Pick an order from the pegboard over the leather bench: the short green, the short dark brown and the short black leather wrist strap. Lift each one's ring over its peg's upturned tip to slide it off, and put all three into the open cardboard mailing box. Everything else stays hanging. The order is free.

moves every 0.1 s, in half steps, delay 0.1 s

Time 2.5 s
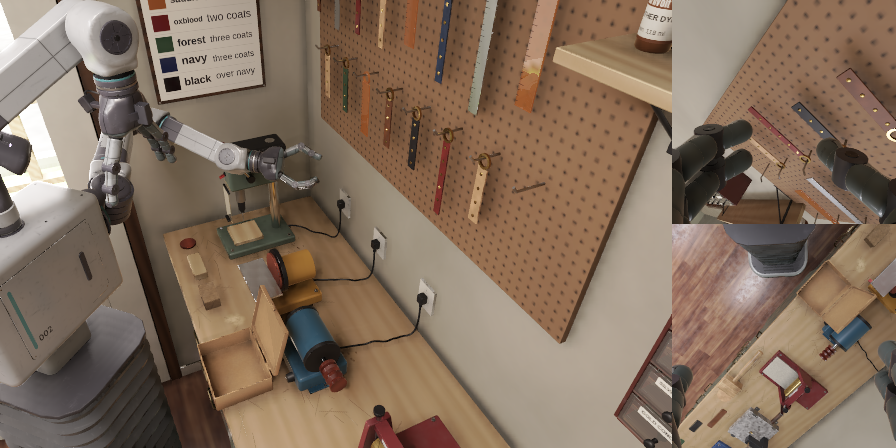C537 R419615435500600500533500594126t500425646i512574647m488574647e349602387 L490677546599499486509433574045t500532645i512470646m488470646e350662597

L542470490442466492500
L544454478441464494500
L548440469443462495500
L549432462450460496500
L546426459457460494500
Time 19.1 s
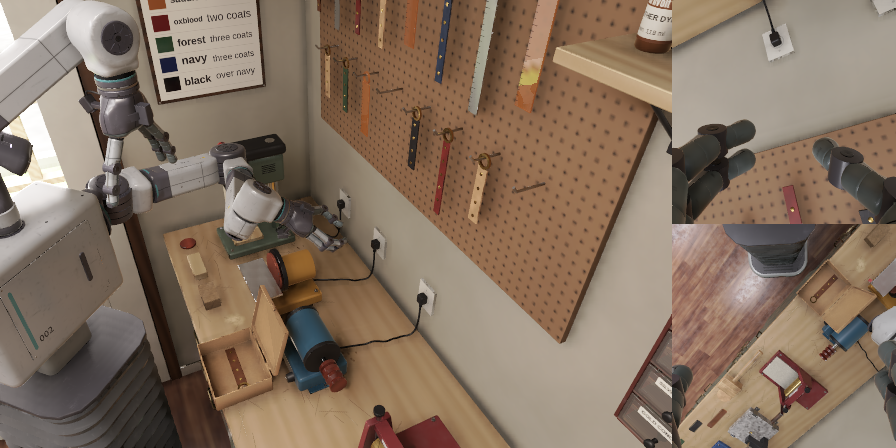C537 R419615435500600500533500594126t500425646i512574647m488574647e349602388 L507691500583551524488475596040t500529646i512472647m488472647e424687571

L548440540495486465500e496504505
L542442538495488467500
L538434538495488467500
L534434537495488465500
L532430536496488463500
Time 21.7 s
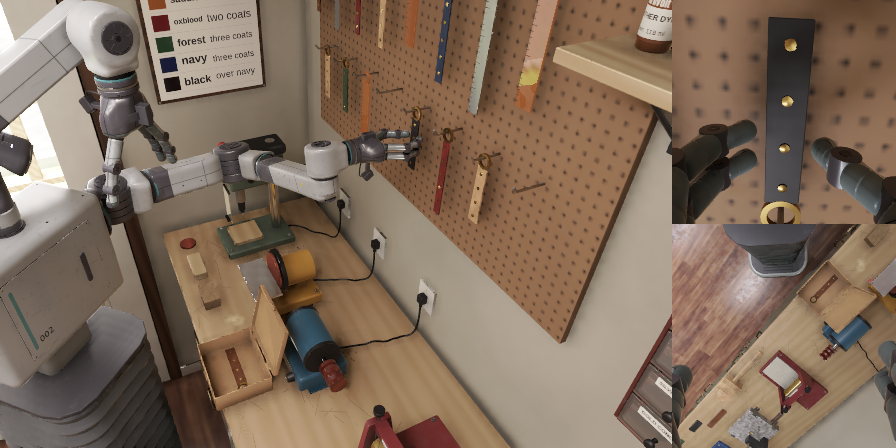C537 R419615435500600500533500594126t500425646i512574647m488574647e349602388 L548647531591500542458500591038t500528646i512473647m488473647e430684564

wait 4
L494496498
hold
hold
hold
L496494498
L498494499t500497500i500503500m500503500
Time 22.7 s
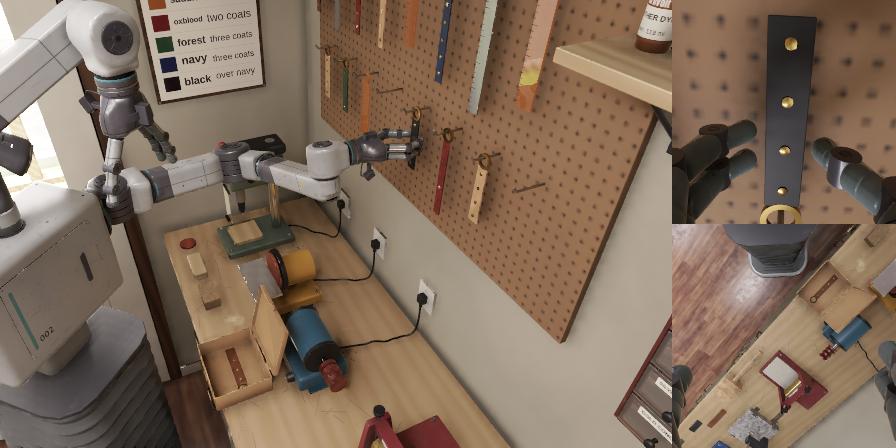C537 R419615435500600500533500594126t500425646i512574647m488574647e349602388 L548647531591500542458500591038t500528646i512473647m488473647e429684565

Lt500494500i500505500m500505500
Lm500505500
Lt500494500i500505500m500505500
Lt500494500i500505500m500505500
Lt500494500i500505500m500505500
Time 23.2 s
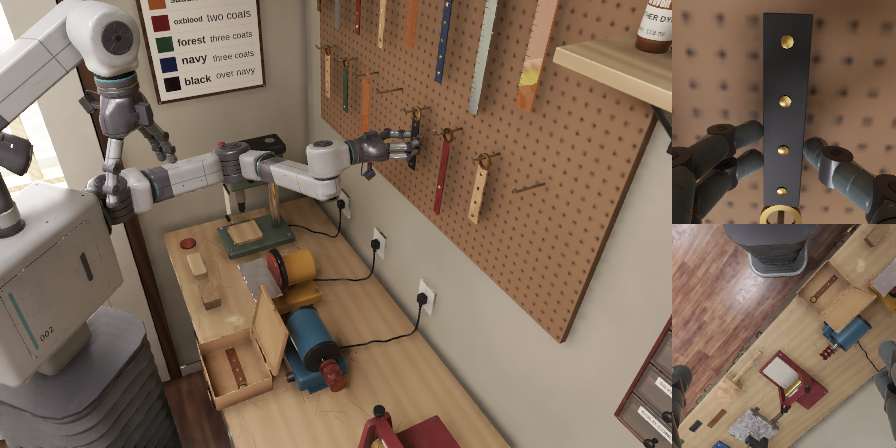C537 R419615435500600500533500594126t500425646i512574647m488574647e349602388 L549647531591500542458500591025t500521646i512478647m488479647e430684564

Lt500497499i500501500m500502500
Lt500494497i500504498m500504498
Lt500493497i500505498m500505498
hold
Lt500492497i500506498m500506498
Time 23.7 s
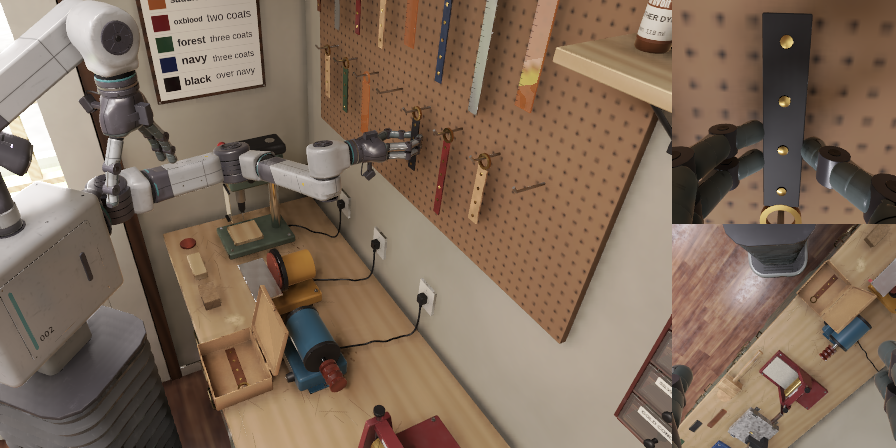C537 R419615435500600500533500594126t500425646i512574647m488574647e349602388 L549647531591500542458500591024t500520645i512479646m488479647e430684564

Lt500492498
hold
hold
L494490498
L493486497
L489484495
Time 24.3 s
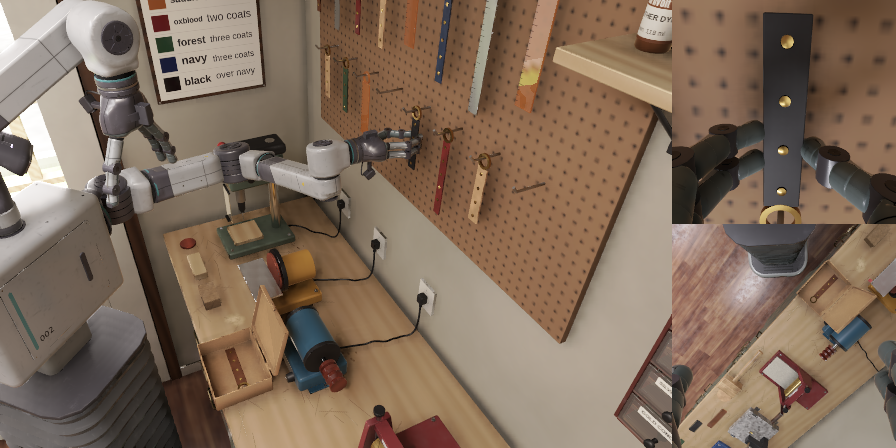C537 R419615435500600500533500594126t500425646i512574647m488574647e349602388 L548646531591500542458500591023t500520646i512479646m488480647e430683564

L483484493
L474486489
L469488486
L466490483
L464488482
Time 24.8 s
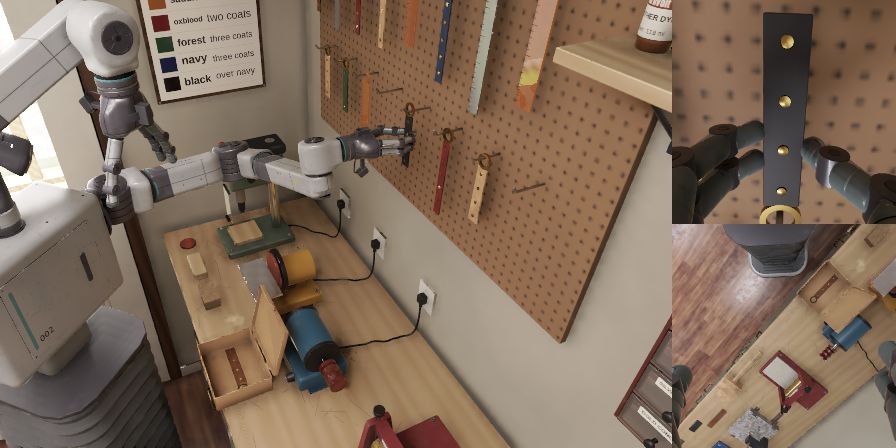C537 R419615435500600500533500594126t500425646i512574647m488574647e349602388 L542644528591500542458500591023t500520646i512479646m488480647e429683566

L460490481
L457492479
L455496478
L453498477501502503500
L449504476502508510500
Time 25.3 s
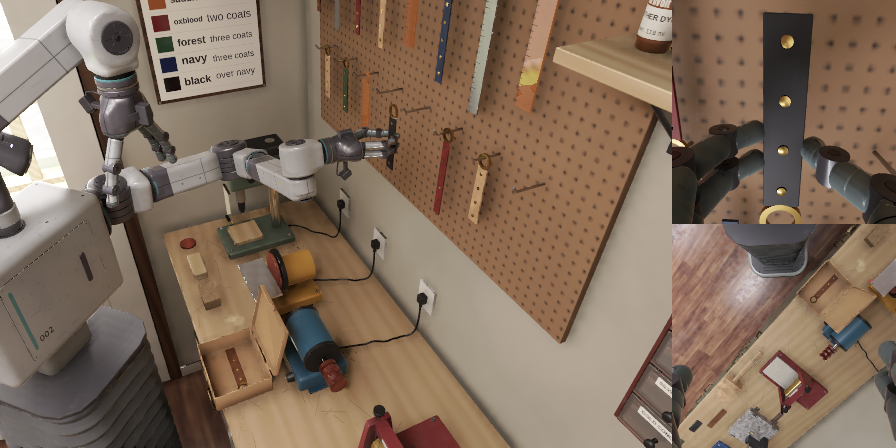C537 R419615435500600500533500594126t500425646i512574647m488574647e349602388 L531643523591500541459499591023t500520646i512479646m488480647e427683568

L447510472505514518500
L443518471507518525500
L439522465507520529500e479486524
L438528462509518530500
L439532460508518532500
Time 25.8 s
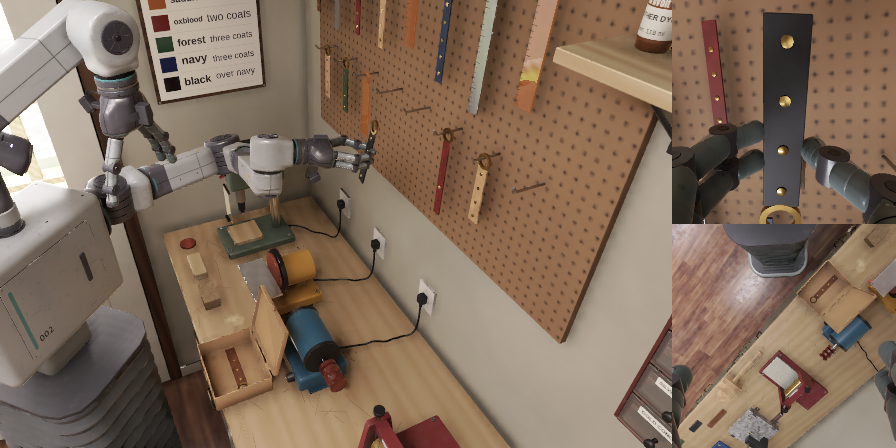C537 R419615435500600500533500594126t500425646i512574647m488574647e349602388 L516650514594520526476486596023t500520646i512479646m488480647e422681574

L441536459508516532500
L441540459508516532500
L442544457509516534500
L441546459509514534500
L442550457509514534500
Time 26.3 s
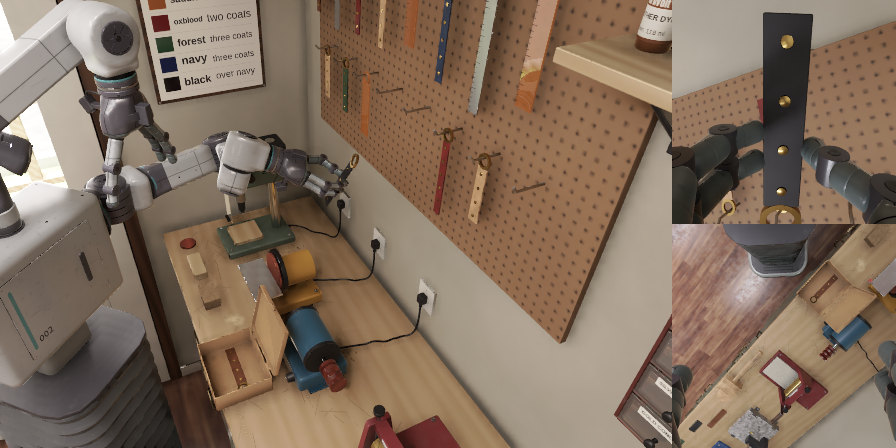C537 R419615435500600500533500594126t500425646i512574647m488574647e349602388 L501663503587546515497473596023t500520646i512479646m488480647e422680574

L444554458508514532500
L444558458510514533500
L445558461509514534500
L445562461509516534500e508498491
L447564462507516534500
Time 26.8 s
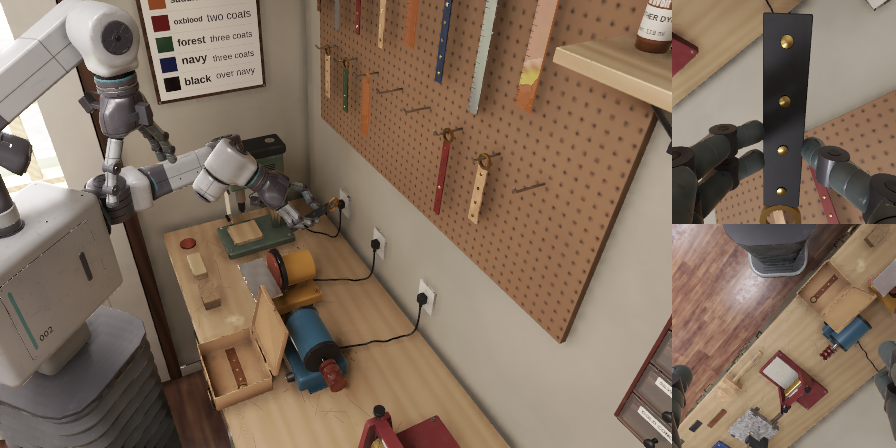C537 R419615435500600500533500594126t500425646i512574647m488574647e349602387 L486681492571570509520468592023t500520646i512479646m488480647e425681571

L446566464507514534500
L446570464507514534500
L447572466508516532500
L446576468508518532500
L445580470505518533500
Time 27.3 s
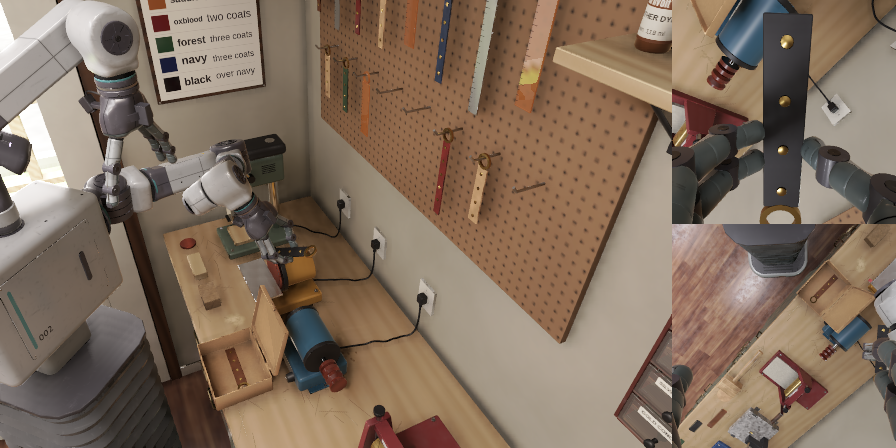C537 R419615435500600500533500594126t500425646i512574647m488574647e349602387 L471702482547588506544471585023t500520646i512479646m488480647e427684567

L447580472506518531500
L446584474506518531500
L445588476504520530500e500520500
L445590481503520529500
L447588486503520528500
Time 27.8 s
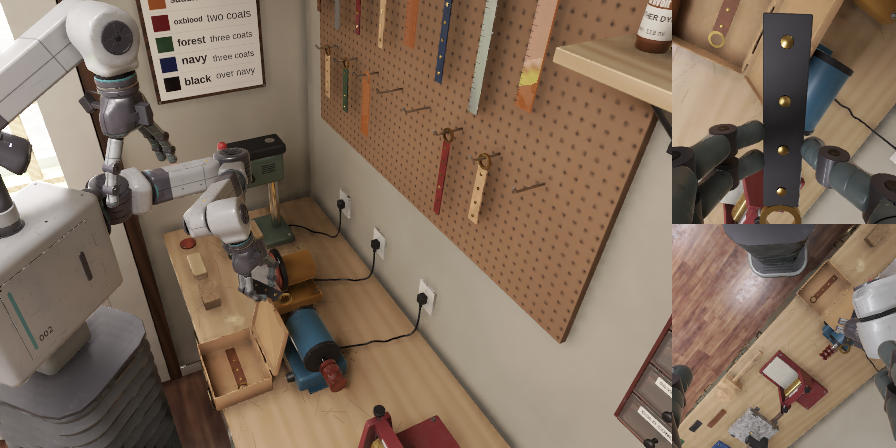C537 R419615435500600500533500594126t500425646i512574647m488574647e349603388 L456727476520598504565483574023t500520646i512479646m488480647e428691566

L448586489501520527500
L447592492502520525500
L447592497501520522500
L447592501501522522500
L447592506500522520500
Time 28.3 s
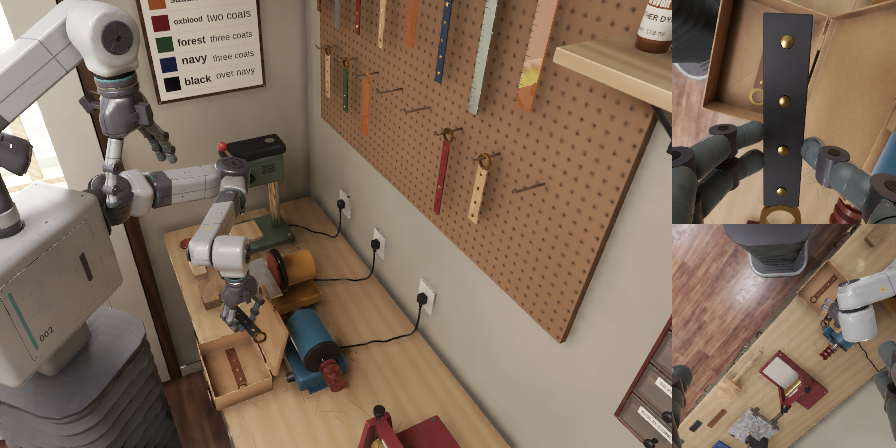C537 R419615435500600500533500594126t500425646i512574647m488574647e349602388 L442753475498600505581499559023t500520646i512479646m488480647e426699566

L450590509499522517500
L452588514500520515500
L455580518501518513500e485518509
L466558514500514509500
L478536510499510506500
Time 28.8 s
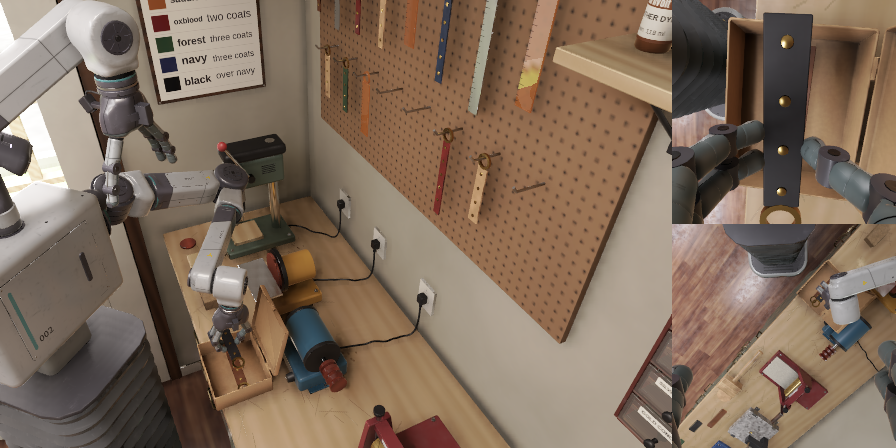C537 R419615435500600500533500594126t500425646i512574647m488574647e349602388 L430776479485599507589510544023t500520646i512479646m488480647e422706568

L488516503
hold
L496498498
hold
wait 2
L500496500
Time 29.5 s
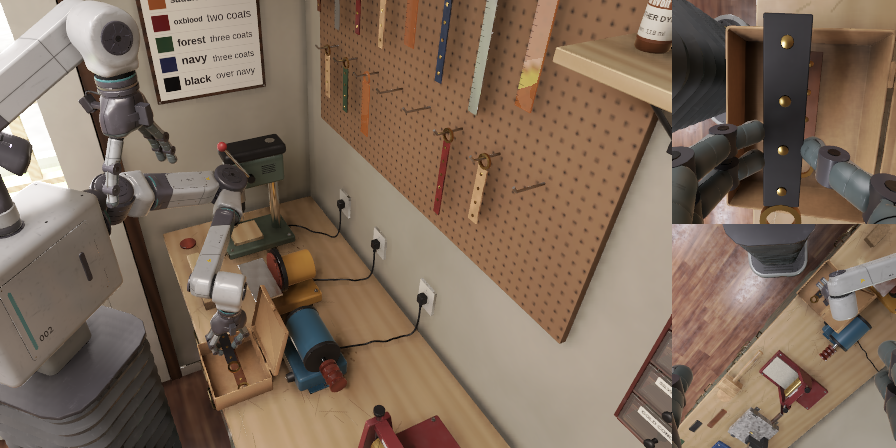C537 R419615435500600500533500594126t500425646i512574647m488574647e349602388 L429778479484598507590512542023t500520646i512479646m488480647e421706569

L500498500
hold
hold
hold
L498512499500500496500
L499530502498500490500
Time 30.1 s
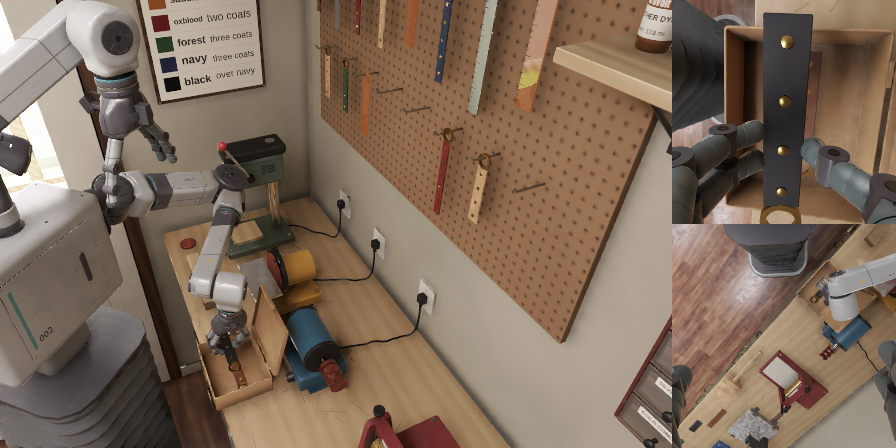C537 R419615435500600500533500594126t500425646i512574647m488574647e349602388 L429779479484599507590511542023t500520646i512479646m488480647e421707569

L498550504496500485500
L500566504494500480500
L499570502494498480500
L496562500495498482500
L496548498496500489500
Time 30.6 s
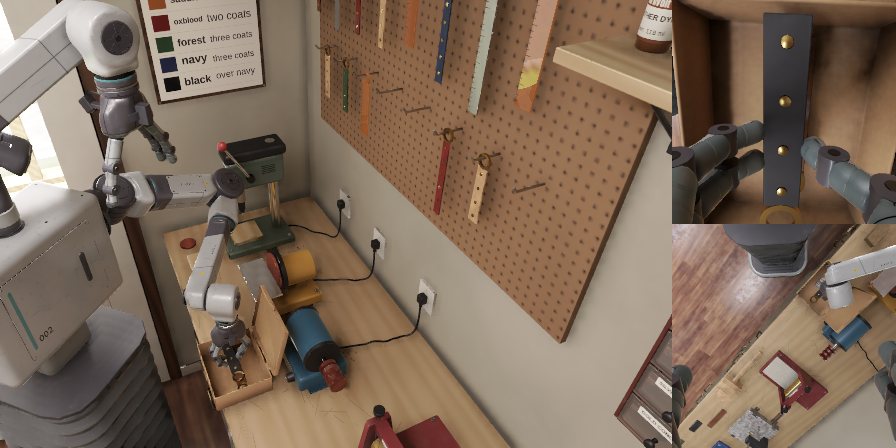C537 R419615435500600500533500594126t500425646i512574647m488574647e349602388 L430795480499600502590500543023t500520646i512479646m488480647e416713571

L498532499t500494498i500504499m500504499
L498514499t500498500i500501500m500501500
L498502499501500498500t500501500i500499500m500499500
Lt500501500i500499500m500499500
Lt500502500i500498500m500498500
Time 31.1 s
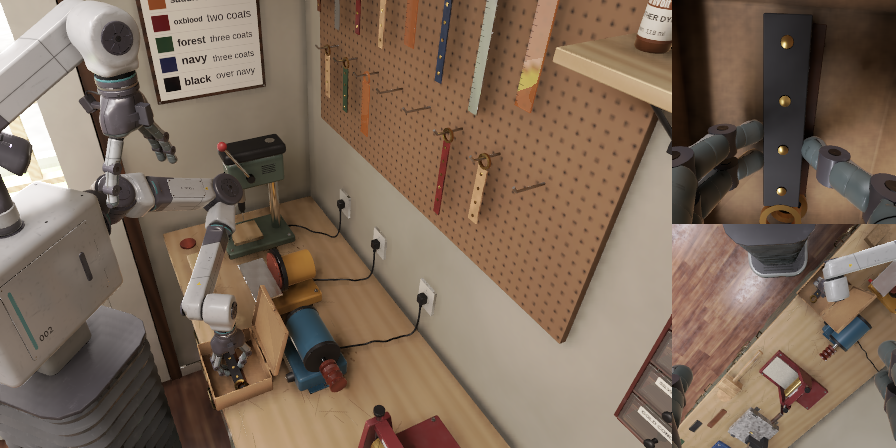C537 R419615435500600500533500594126t500425646i512574647m488574647e349602388 L430802480502600501590497543026t500522646i512478647m488478647e416715570

Lt500502500i500498500m500498500
Lt500506500i500495500m500495500
Li500497500m500497500
Lt500503499m500498500
Lt500501499
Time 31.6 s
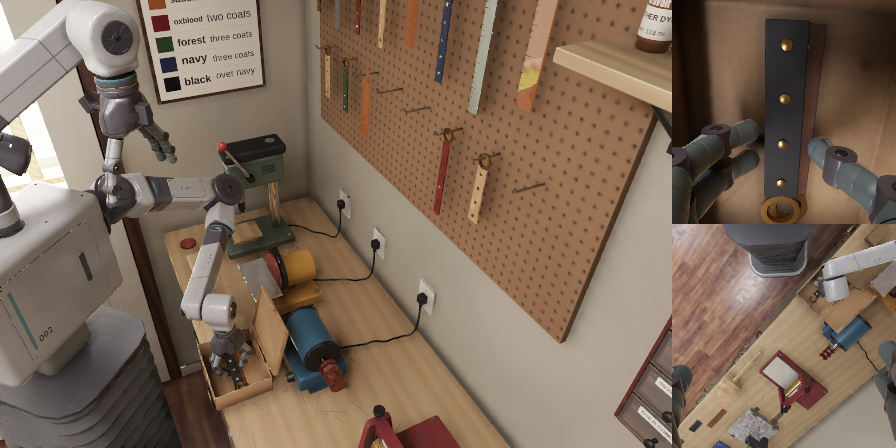C537 R419615435500600500533500594126t500425646i512574647m488574647e349602388 L430802480503600501590497543036t500527646i512474647m488474647e416715570

hold
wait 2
L498478499502500505500t500502500i500498500m500498500
L501454498503500512500
L506428496506500520500t500501500
L508408497509498526500e527462492
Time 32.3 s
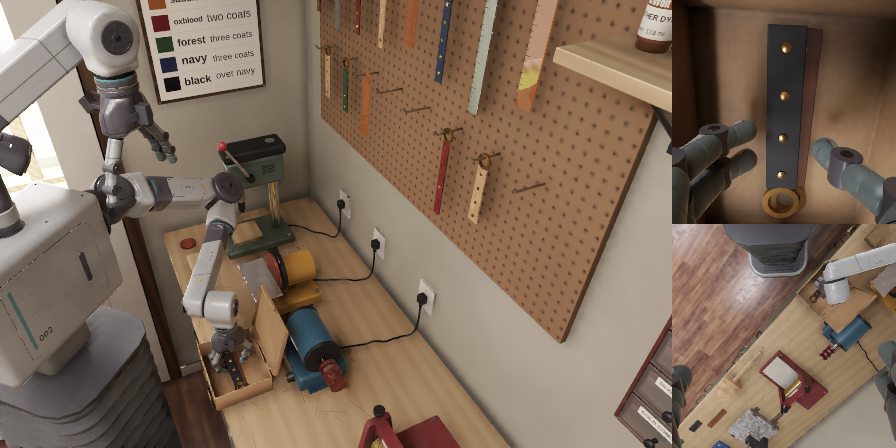C537 R419615435500600500533500594126t500425646i512574647m488574647e349602388 L430795481496600503590502543039t500529645i512472647m488473647e418711570

L511394494507490518500
L517388492507482509500
L518388493505476504500
L523388497505472498500
L526390505505472493500
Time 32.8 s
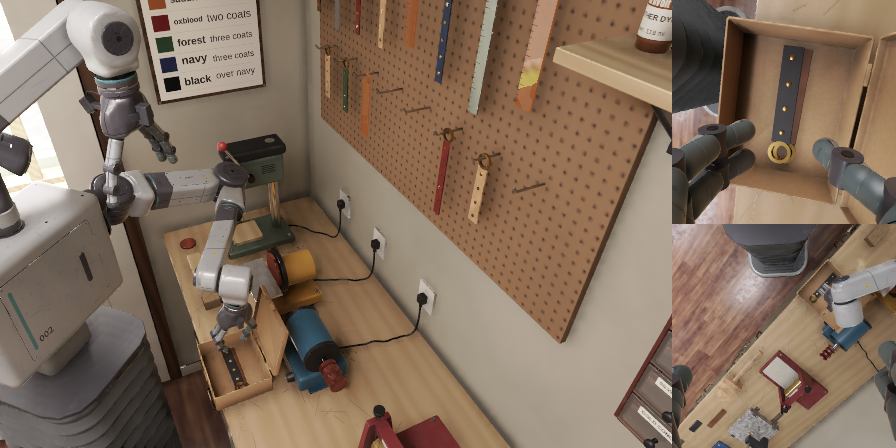C537 R419615435500600500533500594126t500425646i512574647m488574647e349602388 L435766479485599506582509556040t500529645i512472647m488472647e423701569

L526394509503472493500
L530396515504472491500
L536396522504472486500
L537400529503474484500e492454518
L537404536503474482500e488458519
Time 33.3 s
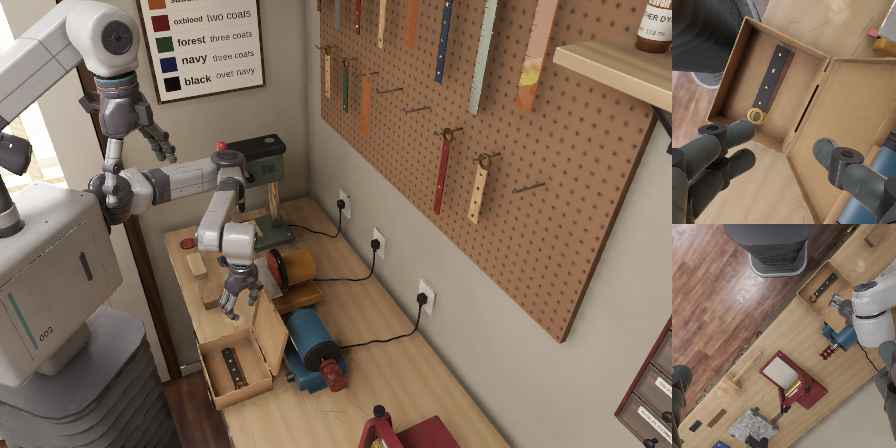C537 R419615435500600500533500594126t500425646i512574647m488574647e349603388 L444738484493600506565500576040t500529645i512472647m488472647e422690573

L538406543502474479500
L539408550501476478500
L539420556501478477500
L542420560502478475500
L540424563501478472500
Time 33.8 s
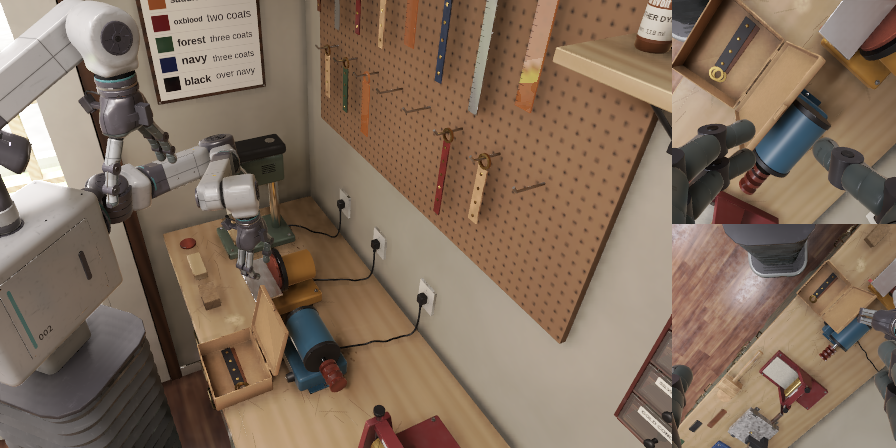C537 R419615435500600500533500594126t500425646i512574647m488574647e349602387 L456714498512599507544488589040t500529645i512472647m488472647e415682580

L542426568500478470500
L538430573500478470500
L537434575498480469500
L538436579499482467500
L534442578499482467500
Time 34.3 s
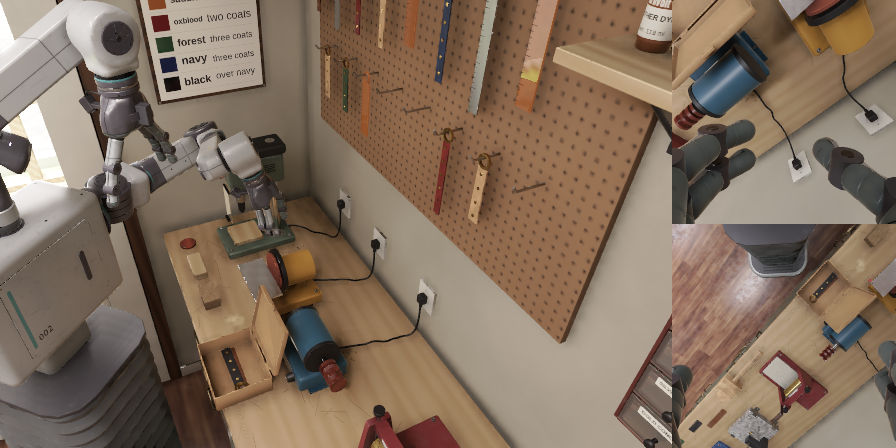C537 R419615435500600500533500594126t500425646i512574647m488574647e349602387 L469695518538592511521480596040t500529645i512472647m488472647e401678589

L532446582499482467500e437494529
L530450583499484467500e433496528
L529452584500484465500
L527450584500484465500
L524456586500484465500
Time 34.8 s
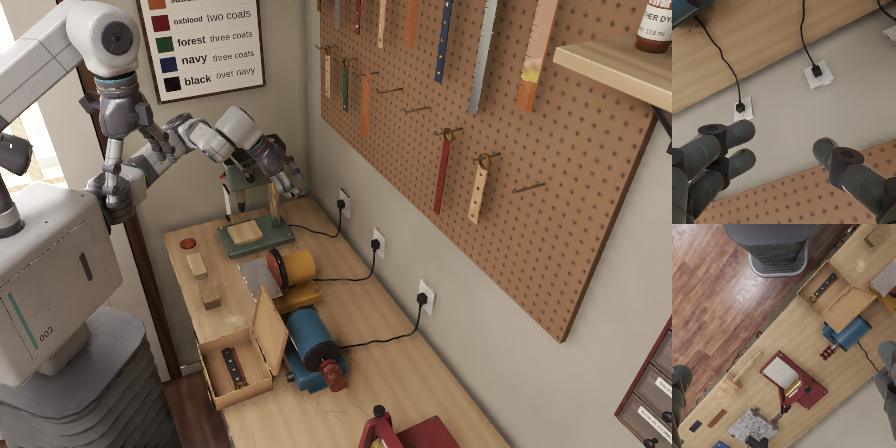C537 R419615435500600500533500594126t500425646i512574647m488574647e349603388 L479682542562576518498478597040t500529645i512472647m488472647e383676597

L522458586499486462500
L516462583501488463500e421498512
L515464587500488465500e425500507
L513464586500488465500e429500504
L511466585501488463500e432504501
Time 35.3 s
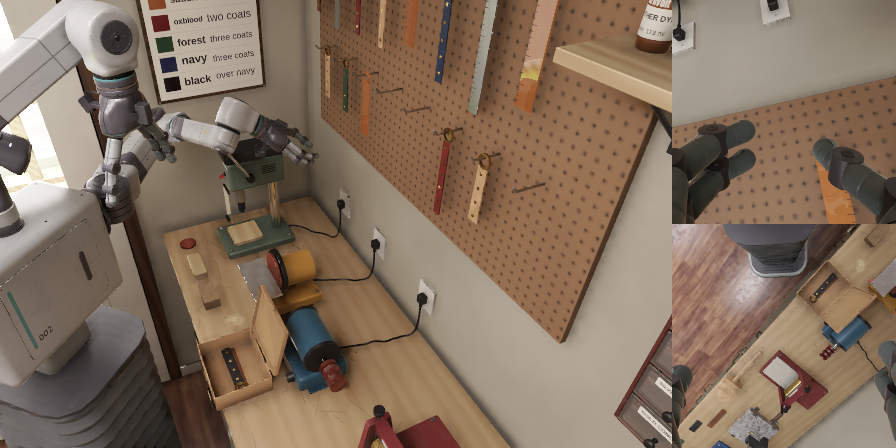C537 R419615435500600500533500594126t500425646i512574647m488574647e349602387 L485671567581552527479483596040t500529645i512472647m488472647e362675599

L506466586501490461500e435510498
L504468587501490463500
L500468585501490463500
L496472585501490463500
L491472581503492464500e463534495
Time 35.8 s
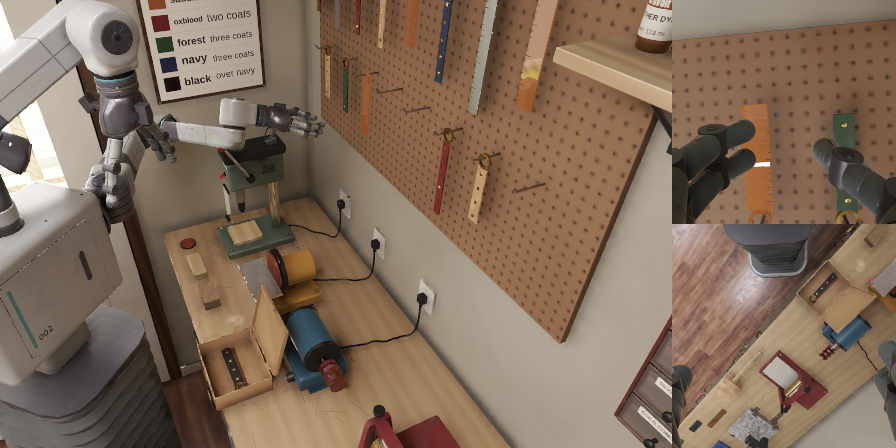C537 R419615435500600500533500594126t500425646i512574647m488574647e349602387 L487662591590523536465492593040t500529645i512472647m488472647e347679599

L491474572502492466500e477546497
L493482551502494475500
L496486535503496484500
L496490514501498492500
L497494501500500496500
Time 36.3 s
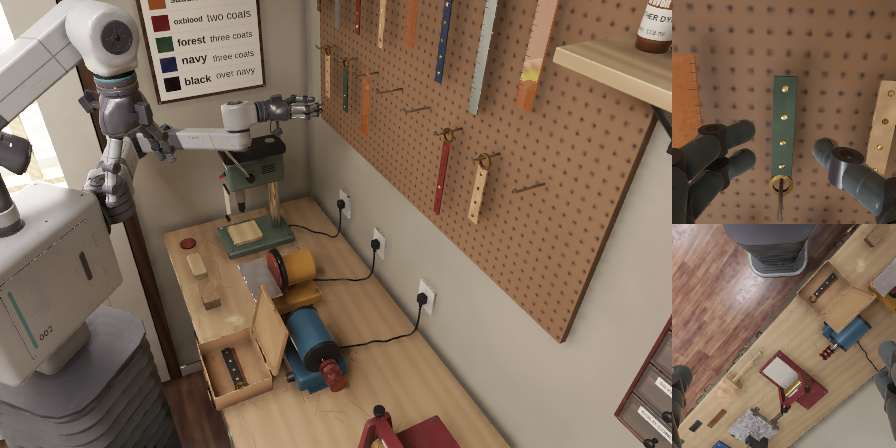C537 R419615436500600500533500594126t500425646i512574647m488574647e349602387 L486657607591501541459499591040t500529645i512472647m488472647e344686598

hold
hold
L511486505i500501500m500501500
L530474511t500499500
L551464518
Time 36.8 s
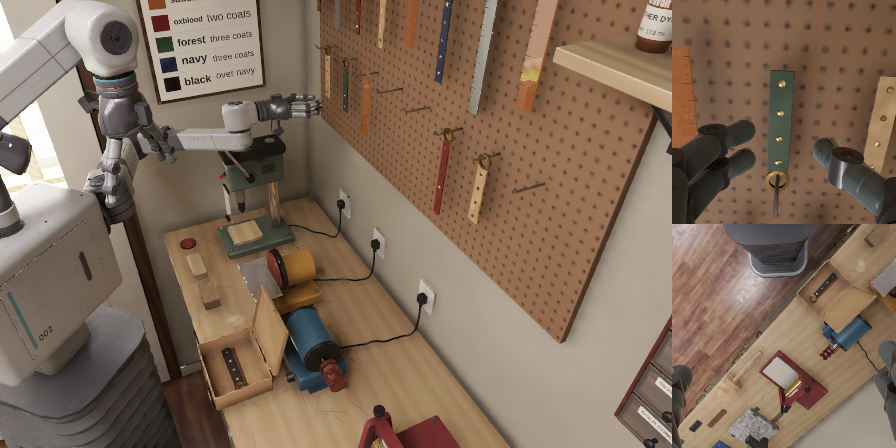C537 R418615435500600500533500594126t500425646i512574647m488574647e349602387 L488655608591500541459500591040t500529645i512472647m488472647e347686599

L565458522
L563464521
L555476519
L541486516
L528490512
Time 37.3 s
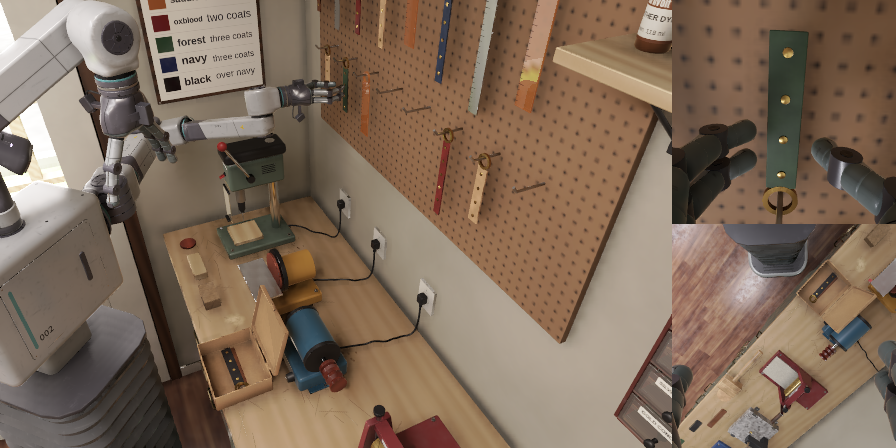C537 R419615435500600500533500594126t500425646i512574647m488574647e349602387 L505648614591500541459500591038t500528645i512473647m488473647e364682600

L512494507
hold
hold
hold
L497496497
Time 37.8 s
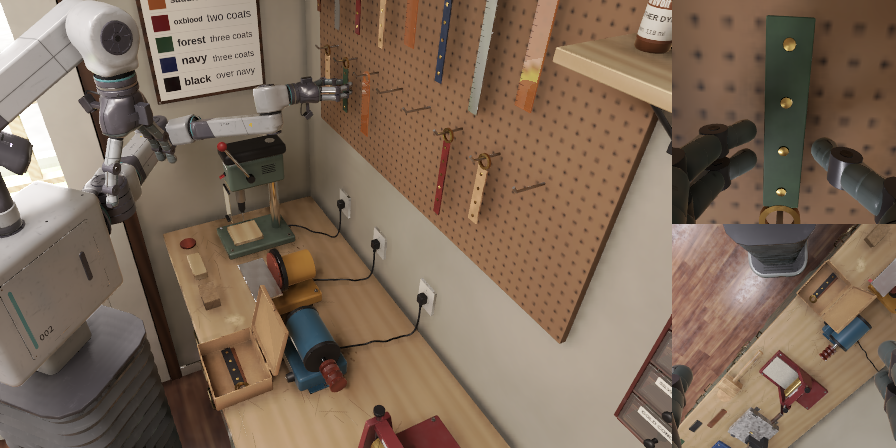C537 R419615435500600500533500594126t500425646i512574647m488574647e349602387 L508647615591500541459500591038t500528645i512473647m488473647e366681599

hold
hold
L497494497
hold
hold
hold
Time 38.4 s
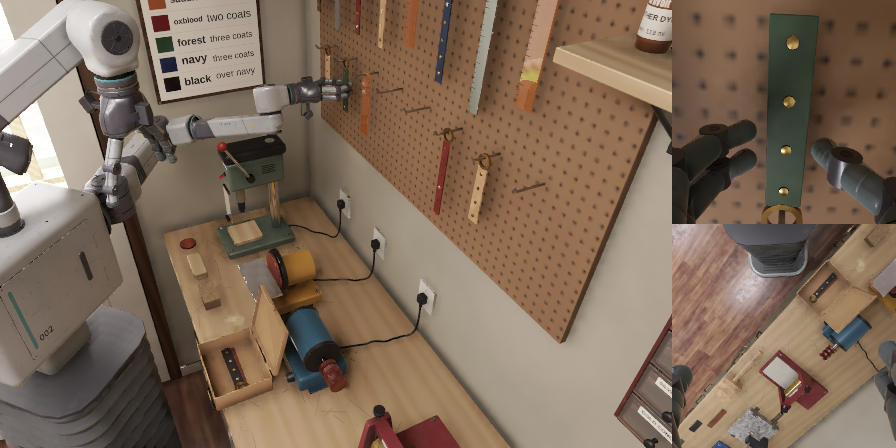C537 R419615435500600500533500594126t500425646i512574647m488574647e349602387 L508647615591500541459500591038t500528645i512473647m488473647e366681599

L496496500
L496498500t500497500i500503500m500504500
Lt500495500i500505500m500506500
Lt500495500i500505500m500506500
Lt500495500i500505500m500506500
Lt500495500i500505500m500506500
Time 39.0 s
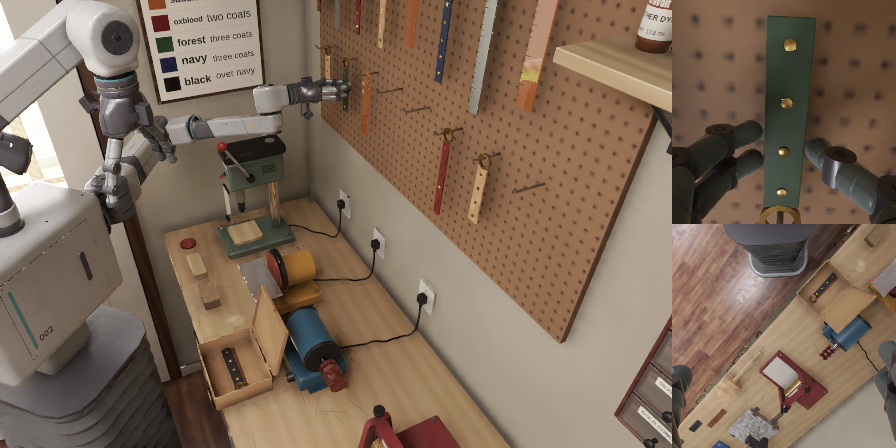C537 R419615435500600500533500594126t500425646i512574647m488574647e349602387 L508648615591500541459500591027t500523645i512478647m488479647e366681599

Lt500495500i500505500m500503500
Lt500501500i500502500m500501499
Lt500496498i500503499m500505498
Lt500492497i500505498m500507497
hold
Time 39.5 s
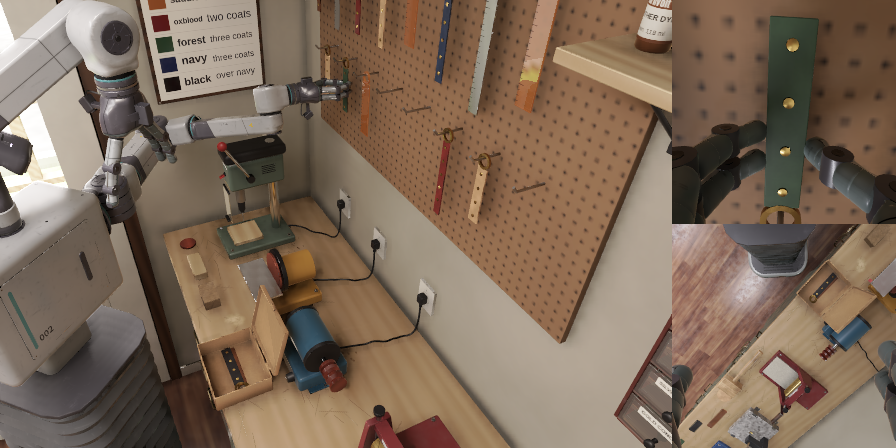C537 R419615435500600500533500594126t500425646i512574647m488574647e349602387 L508648615591500541459500591024t500522645i512480647m488481647e366681599

hold
Lm500506499
hold
hold
hold
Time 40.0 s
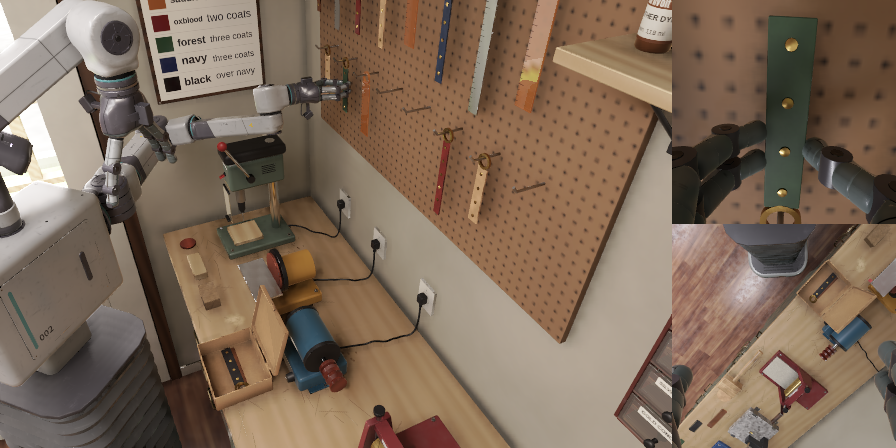C537 R419615435500600500533500594126t500425646i512574647m488574647e349602387 L508648615591500541459500591024t500522645i512480647m488481647e366681599

hold
L494496499
hold
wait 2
L496490498
L494484498
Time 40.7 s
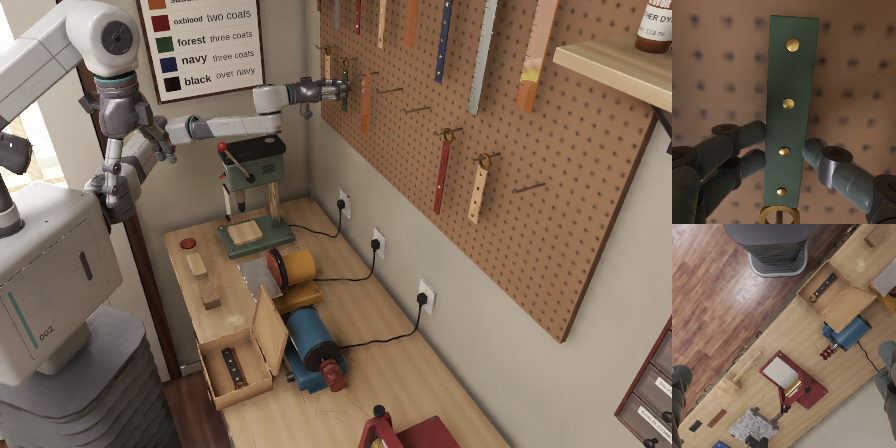C537 R419615435500600500533500594126t500425646i512574647m488574647e349602387 L508647616591500541459500591024t500522645i512480647m488481647e366681599

L490482493
L482482490e495508502
L474486489
L470488485
L466490483
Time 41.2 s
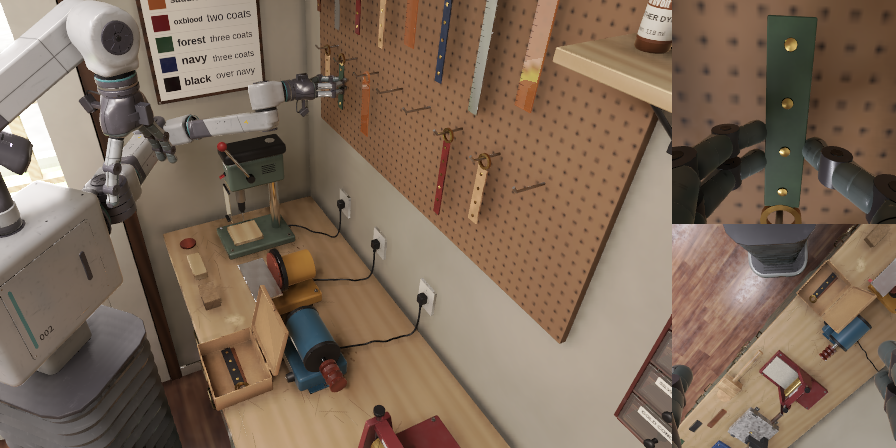C537 R419615435500600500533500594126t500425646i512574647m488574647e349602387 L503644613591500541459500591024t500522645i512480647m488481647e363682600

L463488484
L460488481
L457492479
L455496478
L454498476499500502500
